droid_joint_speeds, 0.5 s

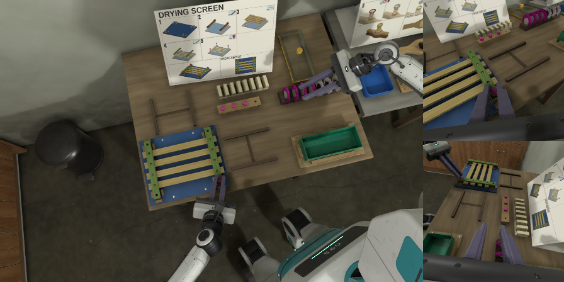R joints 95 67 -94 83 -48 66 -64, 546 -284 975, 25 68 -69, 94 -34 0, 30. L joints 88 64 -112 132 -150 33 56, 462 115 863, 57 -52 -63, -67 -74 0, 15. Torso joints 311. Base. Camera 366 203 1921, 21 -13 -97, -54 -84 -1

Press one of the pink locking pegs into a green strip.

[0.00, 0.01, 0.00, 0.01, 0.00, 0.00, 0.00, 0.77, 0.02, 0.01, 0.02, 0.02, 0.02, 0.01, -0.01, 1.00, 0.001, 0.000, 0.000, 0.000]
